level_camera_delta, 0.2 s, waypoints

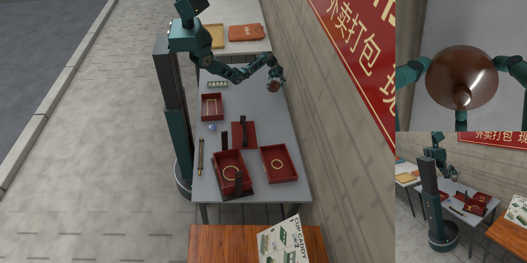R 439 1215 1457, 1 100 0, -97 1 26, 90, tips 0 -53 152, 47 27 152, -46 26 152. Base. Camera 2121, -7 75 65, 100 10 0

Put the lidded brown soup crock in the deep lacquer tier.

R500474500500500500485t500534491i453474482m546475481 B500500500
